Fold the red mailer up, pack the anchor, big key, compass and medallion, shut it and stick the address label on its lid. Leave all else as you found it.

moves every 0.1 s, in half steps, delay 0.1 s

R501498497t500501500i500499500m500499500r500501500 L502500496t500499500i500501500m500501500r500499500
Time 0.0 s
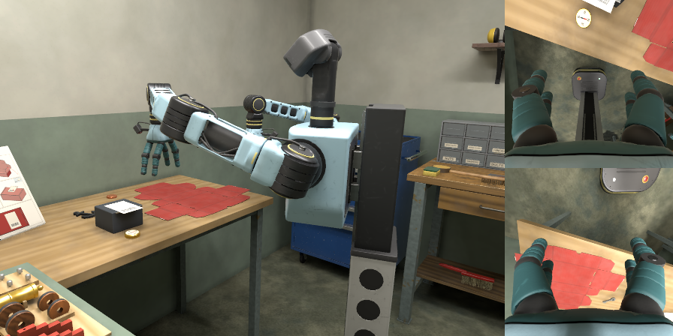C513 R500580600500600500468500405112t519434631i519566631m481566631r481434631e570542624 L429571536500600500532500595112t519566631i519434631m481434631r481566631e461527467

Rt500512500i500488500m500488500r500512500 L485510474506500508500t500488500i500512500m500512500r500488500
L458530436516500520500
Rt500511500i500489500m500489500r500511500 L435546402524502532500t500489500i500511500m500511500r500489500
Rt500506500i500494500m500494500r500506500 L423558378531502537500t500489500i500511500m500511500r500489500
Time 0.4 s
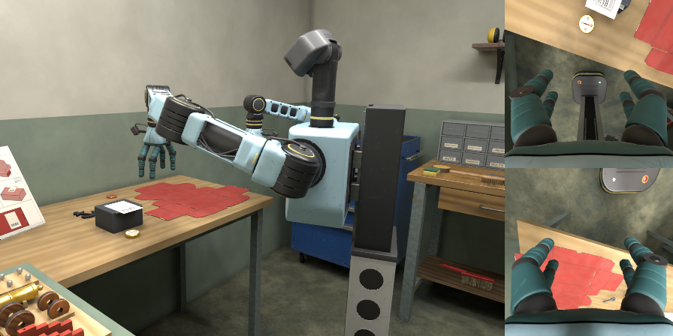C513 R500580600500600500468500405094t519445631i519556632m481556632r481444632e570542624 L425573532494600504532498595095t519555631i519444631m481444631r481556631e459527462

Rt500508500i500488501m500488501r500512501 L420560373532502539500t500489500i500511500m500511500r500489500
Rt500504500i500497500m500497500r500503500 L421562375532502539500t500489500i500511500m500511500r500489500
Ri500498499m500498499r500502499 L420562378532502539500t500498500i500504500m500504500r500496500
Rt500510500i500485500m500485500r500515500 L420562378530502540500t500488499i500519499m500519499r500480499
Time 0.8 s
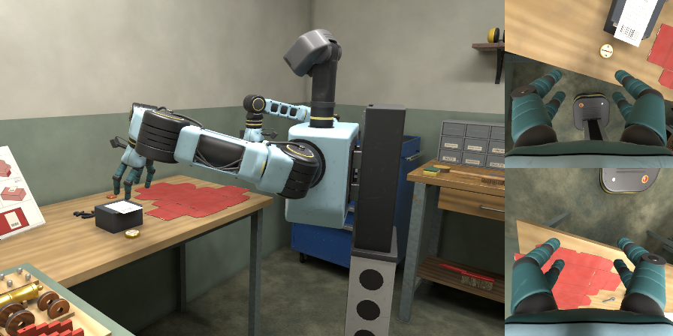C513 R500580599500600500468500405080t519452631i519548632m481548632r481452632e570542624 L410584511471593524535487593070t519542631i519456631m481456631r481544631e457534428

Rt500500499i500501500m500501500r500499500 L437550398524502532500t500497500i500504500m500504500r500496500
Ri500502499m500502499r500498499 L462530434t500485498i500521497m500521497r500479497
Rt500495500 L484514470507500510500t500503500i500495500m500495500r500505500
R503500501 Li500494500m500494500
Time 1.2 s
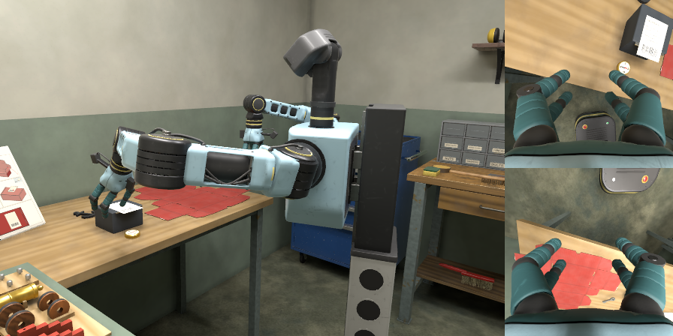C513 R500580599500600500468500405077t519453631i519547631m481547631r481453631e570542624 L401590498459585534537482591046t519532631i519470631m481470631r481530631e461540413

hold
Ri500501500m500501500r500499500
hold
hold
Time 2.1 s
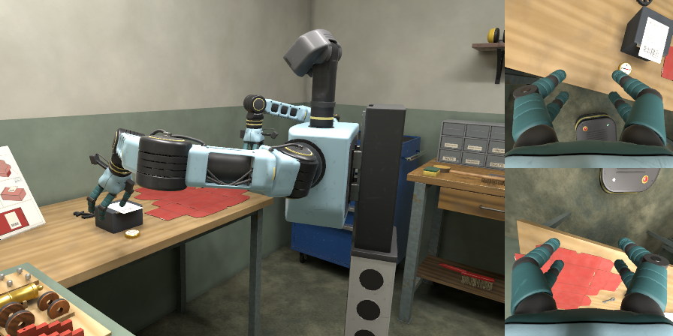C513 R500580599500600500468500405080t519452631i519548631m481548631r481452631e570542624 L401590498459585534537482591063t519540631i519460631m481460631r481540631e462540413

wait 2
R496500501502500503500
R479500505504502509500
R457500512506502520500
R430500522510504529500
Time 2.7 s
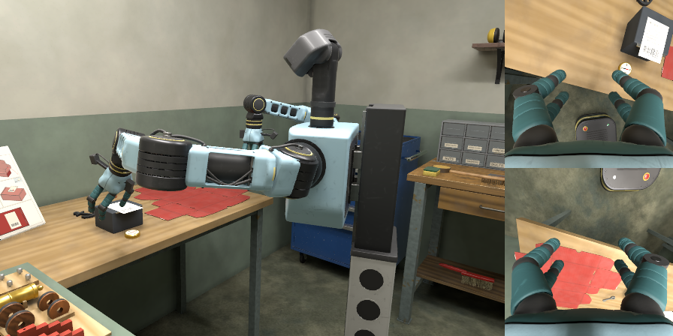C513 R498580600498600501468500405080t519452631i519548631m481548631r481452631e570542624 L401590498459585534537482591063t519540631i519460631m481460631r481540631e462540413

R404496530515502543500
R376488539521500556500
R353476543527494567500
R330458547532488578500
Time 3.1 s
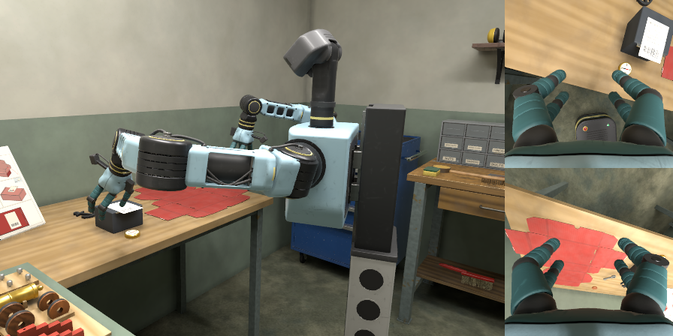C513 R482580605476597509467501406080t519452631i519548631m481548631r481452631e568540624 L401590498459585533537482591063t519540631i519460631m481460631r481540631e462540413

R316438540537478586500
R307416526543466594500
R307398499548450598500
R316382462556434600500
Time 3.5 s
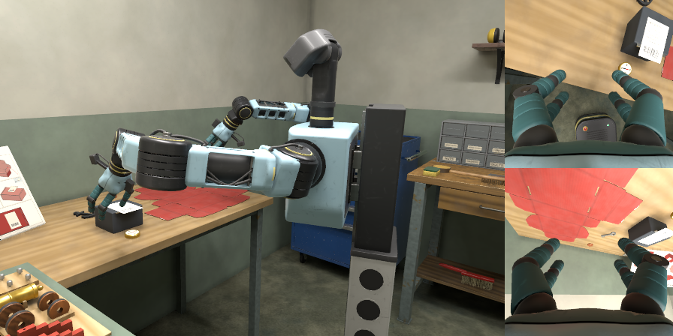C513 R452570612436574521476507403080t519452631i519548631m481548631r481452631e561537624 L401590498459585533537482591063t519540631i519460631m481460631r481540631e462540413

R336374417565416598500
R367374373575404594500
R404386340583398586500e436500491
R444410320592398573500e436500488
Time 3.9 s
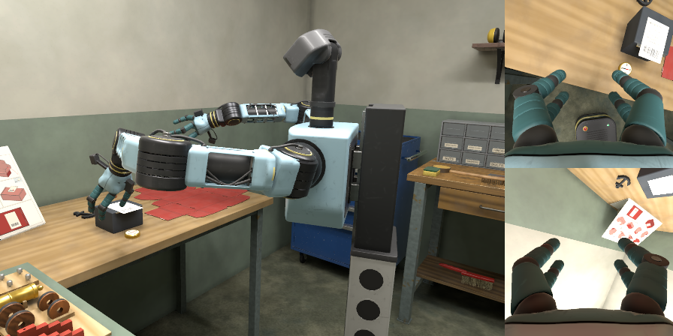C513 R425550600404527503508538408080t519452631i519548631m481548631r481452631e552535624 L401590498459585533537482591063t519540631i519460631m481460631r481540631e462540413

R477446312598400561500e440500488
R503488311605400549500e437506485
R521534323608404537500e438510484
R534580348612408525500e437514483
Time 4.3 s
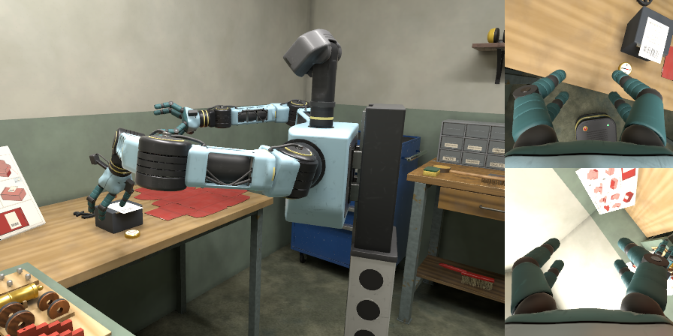C513 R420541570409506458528583452080t519452631i519548631m481548631r481452631e543534622 L401590498459585533537482591063t519540631i519460631m481460631r481540631e462540413

R538616382615418515500e441516482
R536636419615426508500e439516479
R528646459615438501500e444516478
R518642498613452498500e445516477
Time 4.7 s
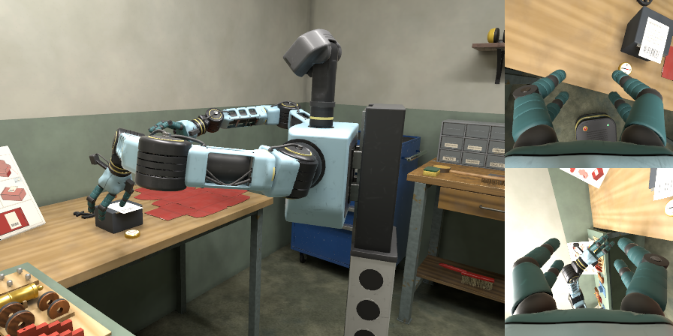C513 R425559551433534434526594522080t519452631i519548631m481548631r481452631e533536619 L401590498459585533537482591063t519540631i519460631m481460631r481540631e462540413

R508630529607464497500e450514476
R496612551600476497500e455514477
R489590566591484498500e457510476
R483568570582492499500e464512479
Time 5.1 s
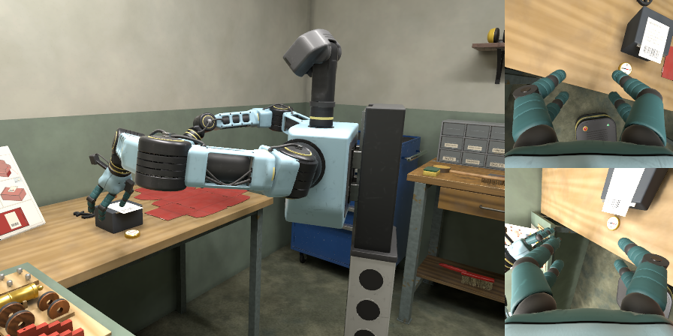C513 R427582556448573455517560578080t519452631i519548631m481548631r481452631e524539615 L401590498459585534537482591063t519540631i519460631m481460631r481540631e462540413

R481548571573496501500e468512481 Le499494503
R481532564563500503500e470510482
R484520555550502502500e478508486
R488512542538504503500e482506488
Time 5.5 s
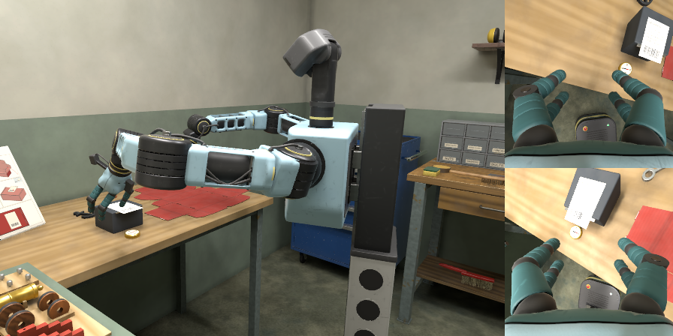C513 R423589568448584483516529594080t519452631i519548631m481548631r481452631e520541613 L401590498459585534537482591063t519540631i519460631m481460631r481540631e462540413

R493504529526504502500e486502490
Re491502494
hold
hold
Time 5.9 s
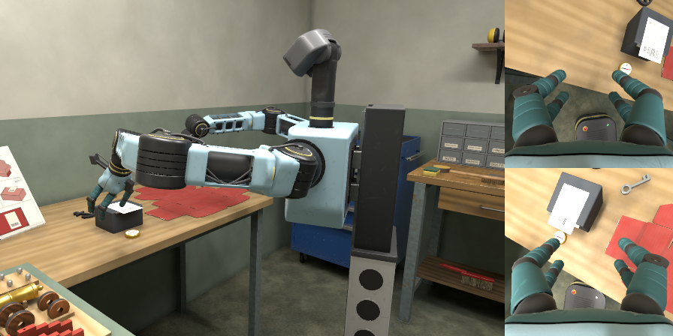C513 R422590572448585493517518597080t519452631i519548631m481548631r481452631e519541612 L401590498459585534537482591063t519540631i519460631m481460631r481540631e462540413

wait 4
R501500502
hold
hold
R503498501
hold
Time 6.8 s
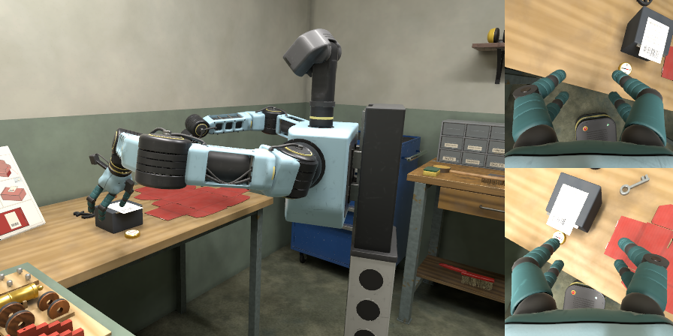C513 R422590572448585494517518597080t519452631i519548631m481548631r481452631e519541612 L401590498459585534537482591063t519540631i519460631m481460631r481540631e462540413

hold
B501498499
B504491494
B509480486
B514468476
B519458469
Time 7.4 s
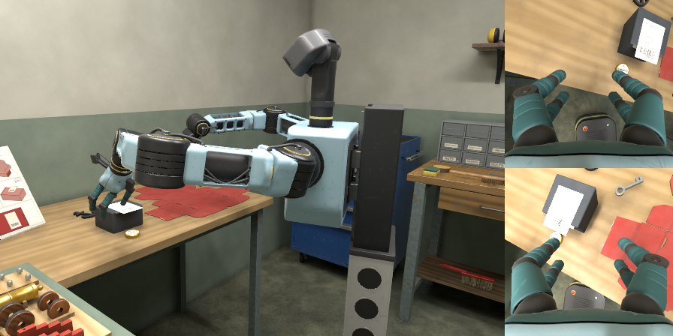C513 R424589579447585495520517596080t519452631i519548631m481548631r481452631e522541621 L400590506460584535539481590063t519540631i519460631m481460631r481540631e458539424

B523449463
B525442458
B526438455
B526437455
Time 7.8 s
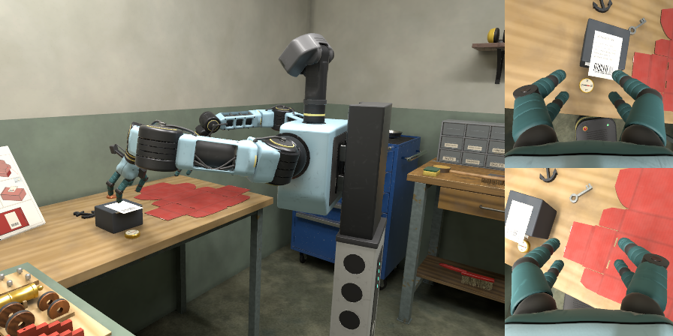C513 R430590613447585500529518594080t519452631i519548631m481548631r481452631e531541641 L400590542463585538548482586063t519540631i519460631m481460631r481540631e451539451

B526439456
B524443459
B522450463
B518459470
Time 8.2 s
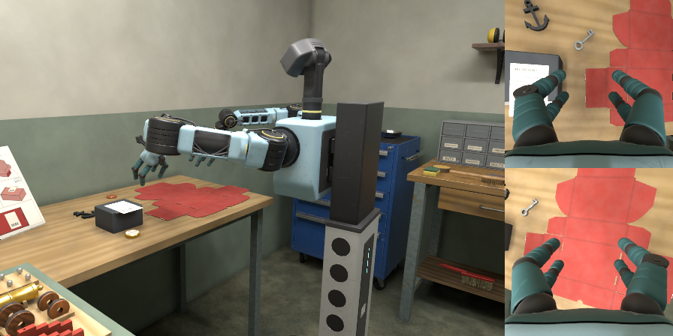C513 R445590655447585506540518590080t519452631i519548631m481548631r481452631e548541670 L406590589468585542558482579063t519540631i519460631m481460631r481540631e445539491

B513470478
B508482487
hold
hold
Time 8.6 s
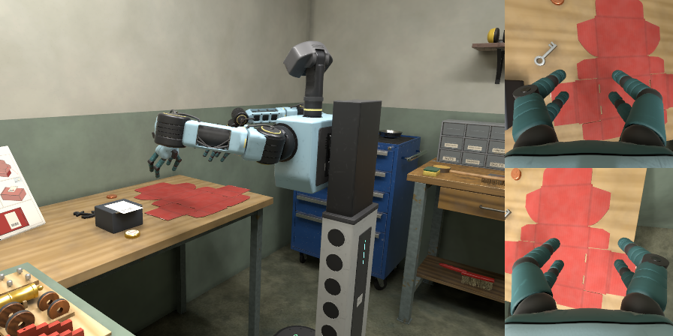C513 R455590678448585510546519587080t519452631i519548631m481548631r481452631e559541685 L412590614471585544563483575063t519540631i519460631m481460631r481540631e444540513

hold
hold
hold
hold
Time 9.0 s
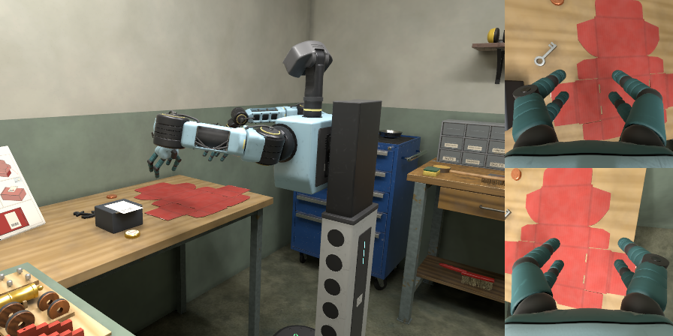C513 R455590676448585510546518587080t519452631i519548631m481548631r481452631e559541685 L411590613471585545563482575063t519540631i519460631m481460631r481540631e444540513

hold
hold
hold
R502506499e497508499 L502506499e499508503
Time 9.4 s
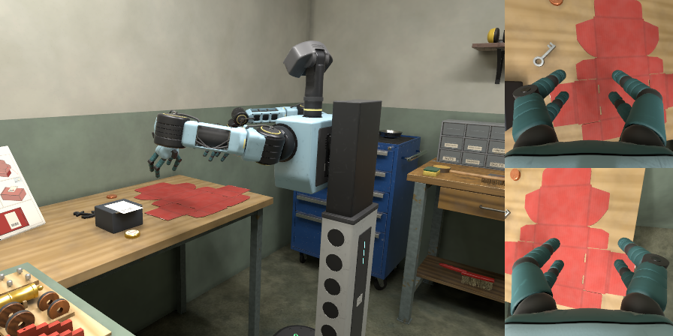C513 R455590677448585510546518587080t519452631i519548631m481548631r481452631e559541685 L412590613471585545563482575063t519540631i519460631m481460631r481540631e444540514

R503520501e497522499 L503520501e499522503
R502538499e497540499 L503538501e498540504
R502550499e497550499 L502550499e498548504
R502550499e497550499 L502550499e499550503
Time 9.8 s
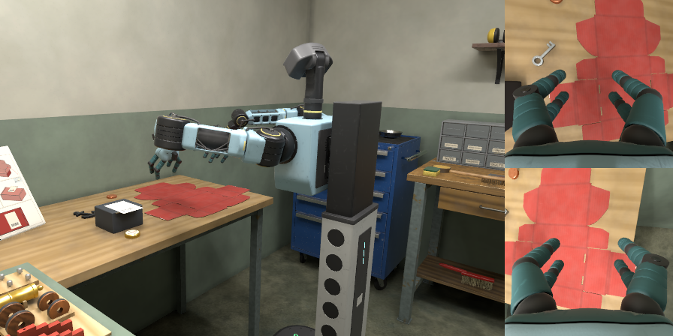C513 R455593677448585510546518587080t519452631i519548631m481548631r481452631e559543685 L412593613471585545563482575063t519540631i519460631m481460631r481540631e444542514

R502538499e497542499 L502538499e499542503
hold
hold
hold
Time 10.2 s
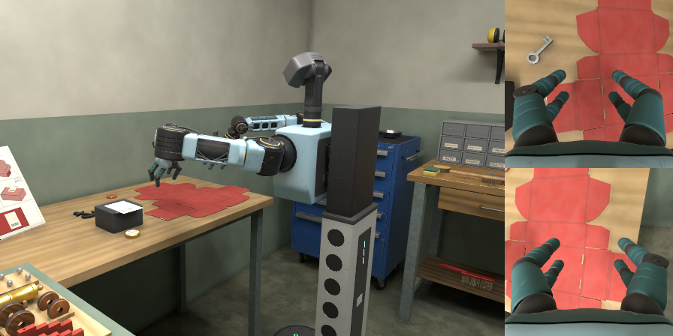C513 R455600677448585510546518587080t519452631i519548631m481548631r481452631e559551685 L411600613471585545563482575063t519540631i519460631m481460631r481540631e443549514

hold
R482540512507500510500 L485540520506500508500
R465580524512500518500 L470580540511502516500
R460608530514502520500 L465610548514502520500
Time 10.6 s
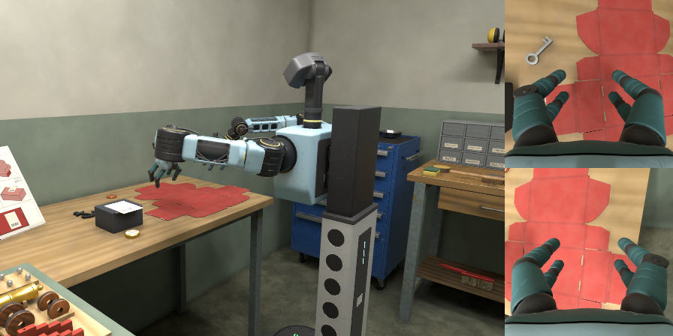C513 R453604678445583512546517587080t519452631i519548631m481548631r481452631e558553685 L410604615468583546564482575063t519540631i519460631m481460631r481540631e443551516

R465610527512500518500 L472612541512502518500
R481596511 L488596525509502513500
R501578497505500507500 L507578510
R521552478498502501500e494524499 L534552501500502500500e500516510
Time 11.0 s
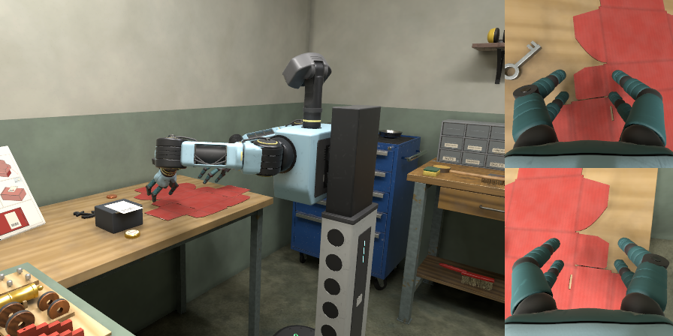C513 R448619682440578516545516588080t519452631i519548631m481548631r481452631e556559685 L406619621463578551566484573063t519540631i519460631m481460631r481540631e442557520

R544530465494502492500e515502507 L560530495493502490500
R575514461483504475500 L586514487483502475500
R603510458472506459500 L603512480472504459500
R612510462465506453500 L607514475467504452500e500484517
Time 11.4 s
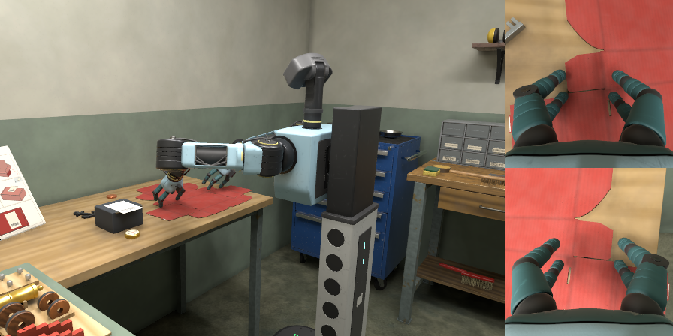C513 R457623676447584513548517586080t519452631i519548631m481548631r481452631e559560686 L417623619470584546565483574063t519540631i519460631m481459631r481540631e442558521

R605510466467506455500 L599514478470506453500e499488520
R583510472473504465500 L578512480477504463500e500490517
R557504480481502476500 L556506486485502474500m500502501e500494507
R529480490m500502501 L530482491
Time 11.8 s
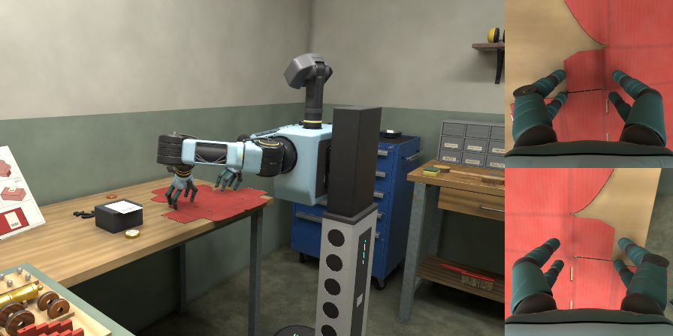C513 R471624672464593502554519582080t519452631i519548631m481547631r481452631e563558687 L429624616488593534564482575063t519540631i519460631m481459630r481540631e442556523

R509454496491500494500 L519456496498496489500m500503501
R493438497486500497500 L534440493502480489500
R484436494479502498500 L563436486503460486500m500501500
R474450487468502496500m500499500 L603452473501436477500m500499500
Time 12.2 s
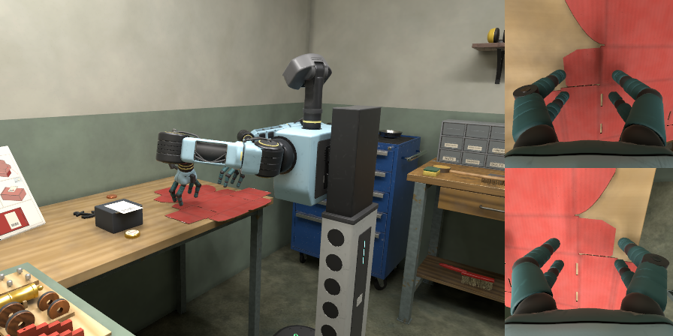C513 R472618671468595496555522581080t519452631i519548631m481549631r481452631e565556688 L434618615492595531559479578063t519540631i519460631m481461631r481540631e442553523

R467466484458502492500 L631466468501418473500
R462476480453500491500 L649476463500406468500
R460480481453500491500 L657482460500402468500e502476503
R459480480451500492500 L660490465504400471500e503476525
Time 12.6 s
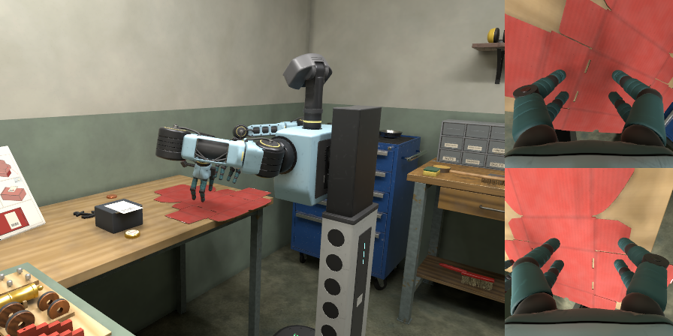C513 R467612668472593476556536574080t519452631i519548631m481548631r481452631e560557686 L453613610492595529518473595063t519540631i519460631m481460631r481540631e443550520

R461482478452500494500 L659500473510398479500e503476554
R462482477451500492500 L659516490514396493500e505478606
R462484480454500493500 L655534507519396506500e521484668
R465490481454502493500 L646550518522402519500
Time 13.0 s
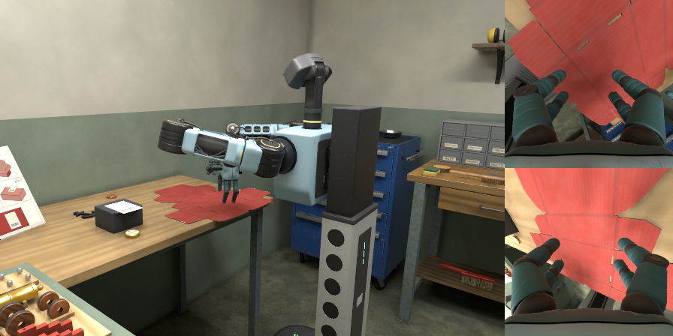C513 R460609664476583450559554561080t519452631i519548631m481548631r481452631e549562682 L480614607482595528457467584063t519540631i519460631m481460631r481540631e444545534

R469502483459502494500 L631562524525410522500
R479528488471502496500 L595572522524436520500
R489550491483500497500 L560576512519460516500
R495546493 L528560505
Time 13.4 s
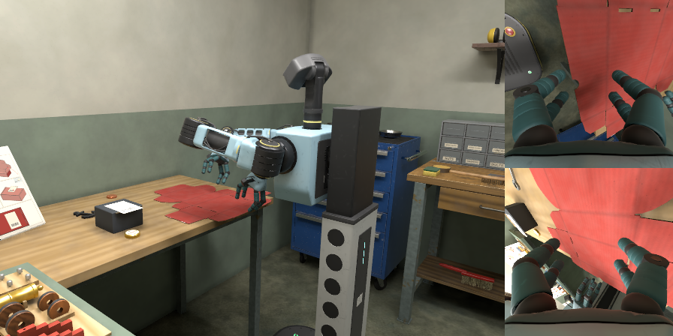C513 R456610662478573436560562550080t519452631i519548631m481548631r481452631e543565678 L496623610462589526433454558063t519540631i519460631m481460631r481540631e452547560

R498530494
L503514498
hold
hold
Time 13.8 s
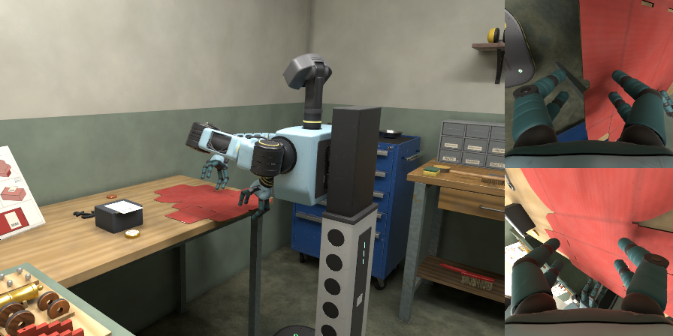C513 R455615662479572434561563549080t519452631i519548631m481548631r481452631e541569676 L498629610458587527432450553063t519540631i519460631m481460631r481540631e457552568

hold
hold
R499508498 L481500511t500495500i500505500m500505500r500496500
R496518498 L463498523
R495526496 L447492529502498499500t500495500i500505500r500495500
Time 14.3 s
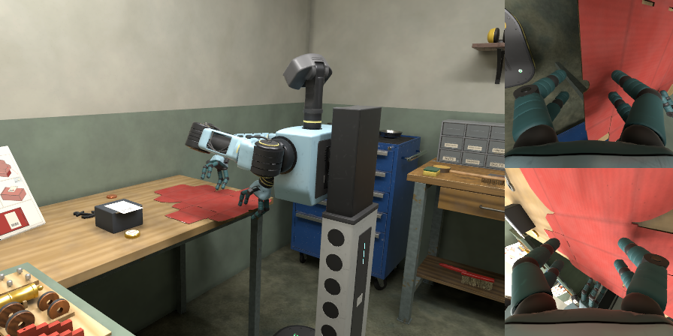C513 R455616662478572434561563549080t519452631i519548631m481548631r481452631e541569676 L497629611458587527432450554059t519537631i519462631m481462631r481538631e456552568

R495524496 L444478524t500495500i500505500m500505500r500495500e478476462
R498518497 L449452506503500498500t500495500i500505500m500505500r500495500
R499514496 L453426491505500497500t500495500i500500499m500505500r500495500
Ri500504500 L454406483507500495500t500495500i500499500m500499500r500495500
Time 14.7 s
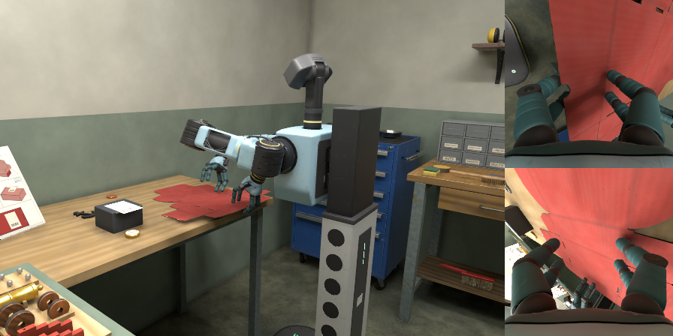C513 R455619662478573435561562549076t519452631i519544631m481548631r481452631e539570675 L489625615459587528431450553048t519531631i519467631m481467631r481533632e453549562

Ri500506500 L451394485507500493500t500495500r500494500
Ri500508500 L445388494508500490500t500495500r500494500
Ri500510501 L440388505506500488500t500495500r500494500
Ri500512501 L431394516504500485500t500495500r500494500e489468413
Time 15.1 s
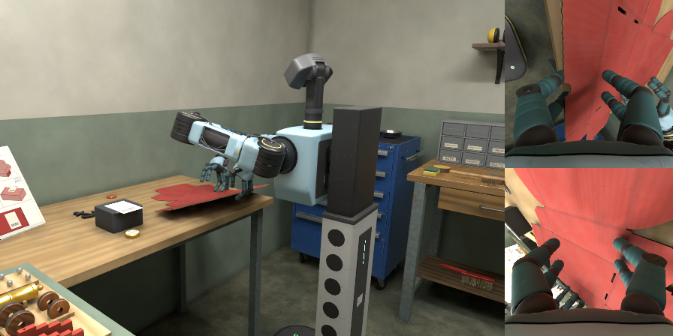C513 R454619662478573435561562550072t519452631i519541631m481548631r481452631e539570674 L480606613464588531429452551043t519524631i519465631m481464631r481526632e447541544

Ri500514500 L424402528502500482500t500495500r500494500e493480430
Ri500515499 L418410540500500478500t500495500m500500499r500494500
Ri500517499 L412420549499502477500t500495500r500494500
Ri500519499m500501499 L406432558495502475500t500495500m500500499r500494500
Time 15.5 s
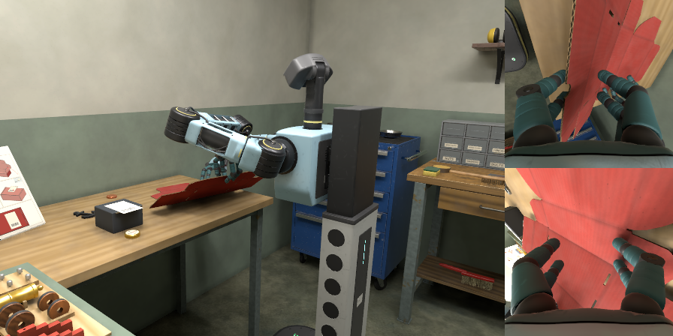C513 R454619662478573435561562550072t519452631i519541631m481547632r481452631e539570674 L468592619473591531424460551037t519518631i519465631m481462631r481519632e446538535

Ri500520498 L403446564492504474500t500495500m500501500r500494500
Ri500521498m500501500 L401460568491504472500t500495500m500501501r500494500
Ri500523497 L399472572488504472500t500495500m500501501r500494500
R503510498i500524497 L399482572488504472500t500495500m500501500r500494499
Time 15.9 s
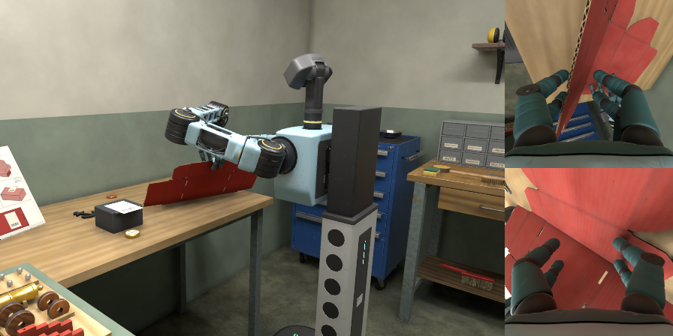C513 R454619661478573435560562550073t519452631i519541632m481548631r481452631e539570674 L452584629489596526420476555031t519512631i519465631m481459631r481512632e446540540

Ri500525496 L401490571488504472500t500495500m500500499r500494500
Ri500526496 L410502567489504474500t500495500m500500499r500494500
Ri500527495 L420510560491504477500t500498500i500501500m500501500r500499500
Ri500529495 L435518550495502482500t500494497i500512498m500514500r500491495
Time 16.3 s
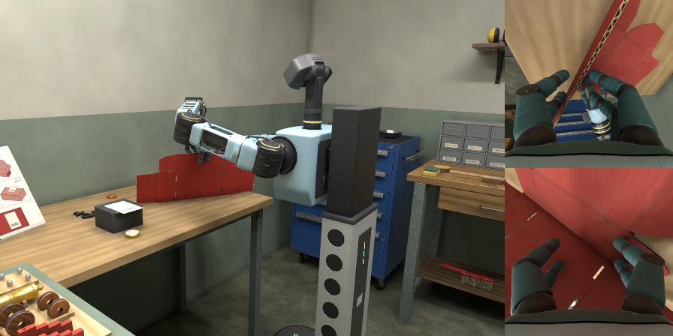C513 R453619661478573435560562550073t519452631i519542632m481549631r481452631e538570674 L438584640505598519419493559025t519507631i519465631m481457630r481506631e451544556

Ri500530494 L448520538495502486500t500487492i500527493m500530496r500479487
R507510500i500531493 L465516524497500492500t500479486i500539485m500543488r500469476
R511506505497500499500i500531493 L485508510t500482488i500532485m500538487r500474479
R525494522498500501500i500532492 L509498489501496504500t501479488i500523489m500539485r500483488
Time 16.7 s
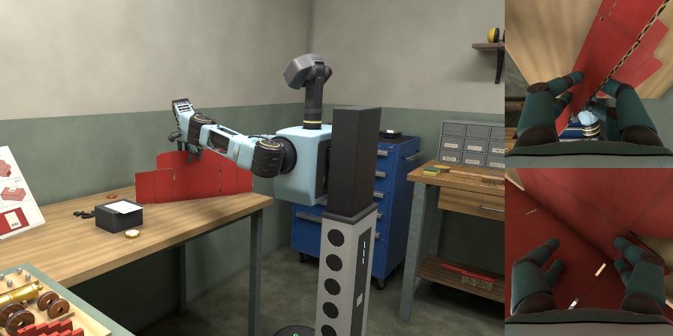C513 R454619662478572435560563550075t519452631i519543632m481549631r481452631e539570674 L432586645513598517421500561000t518500627i519486627m481469630r481486618e458546568

R541478542502500503500i500532492 L533490467501496509500r500489494
R563460571507500510500i500531491 L559484452501494512500t501479487i500521489
R582446591511500516500i500522494 L576484441i500523488r500490492
R594442605517500527500i500510496e621472560 L578492441497496502500
